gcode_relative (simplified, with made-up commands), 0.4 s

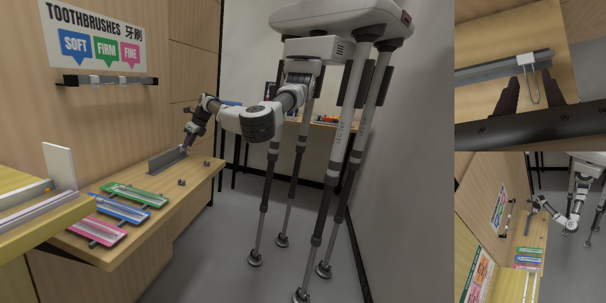R 531 -339 811, 20 -38 -91, -89 -46 0, 36. Base. Camera 1021 472 1120, -63 -70 -33, -75 65 7

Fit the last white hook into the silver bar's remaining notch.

G91 G1 X5.6 Y-8.9 Z-21.9
